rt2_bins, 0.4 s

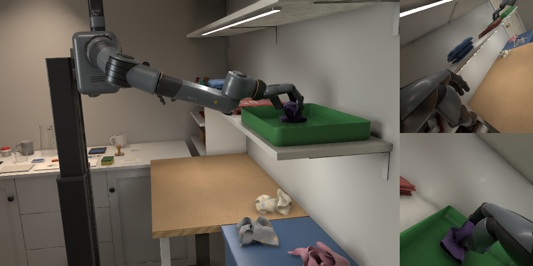R 698 -523 1260, 57 1 -82, 82 1 57, 5, tips 11 34 123, 24 53 125, 6 58 127, -13 50 122. L 359 524 1183, 28 -18 -94, -78 53 -33, 50, tips 17 -13 124, 27 -80 125, 6 -80 124, -16 -80 121. Base. Camera 223 -1634 1463, 14 97 -22, 99 -15 -4

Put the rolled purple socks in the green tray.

0 123 129 125 128 124 126 255 128 128 128 128 128 128 128 128 128 128 128 128 128 128 128 128 128 128 123 128 128 128 128 128 128 128 128 128 128 128 128 128 128 128
